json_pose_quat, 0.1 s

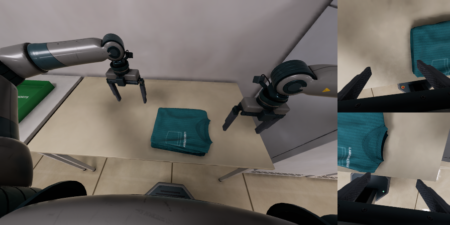R 412 -285 267, 0 0 -100, -2 -100 0, 128. L 542 237 268, 0 0 -100, -1 -100 0, 128. Base. Head 5 52. Camera 130 6 711, 61 5 -79, 9 -100 0
{"right": {"position": [0.412, -0.285, 0.267], "rotation": [0.000, 1.000, -0.009, -0.002], "gripper": 0.128}, "left": {"position": [0.542, 0.237, 0.268], "rotation": [0.000, 1.000, -0.007, -0.001], "gripper": 0.128}, "base": [0.000, 0.000, 0.000], "head": [0.088, 0.908]}

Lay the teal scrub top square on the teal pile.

{"done": true}
